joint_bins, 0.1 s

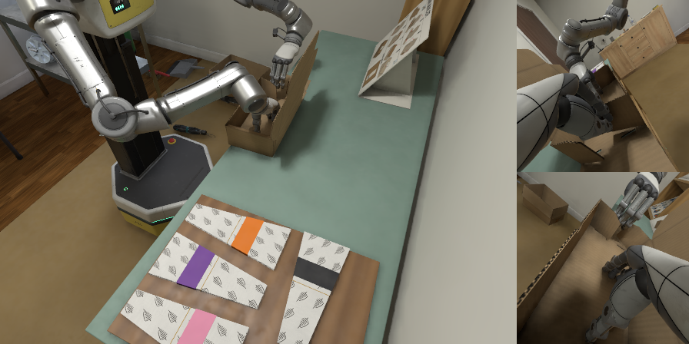R joints 43 29 -48 94 71 -67 -34, 609 -27 816, 2 1 -100, 4 100 1, 97, tips 10 -4 135, 25 112 135, 7 106 134, -11 109 131. L joints 28 47 -31 102 102 -61 -57, 569 163 860, 2 -38 -93, -6 93 -38, 0, tips 18 -46 135, 25 -59 136, 6 -55 135, -11 -55 131. Torso joints 750. Base. Camera 947 -753 1525, -28 58 -76, 90 44 0

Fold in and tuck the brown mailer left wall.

128 128 128 128 128 128 128 200 128 128 128 128 128 128 128 127 128 128 128 128 128 126 126 130 125 130 132 1 129 119 125 127 131 126 128 131 127 128 128 128 128 128 128 128
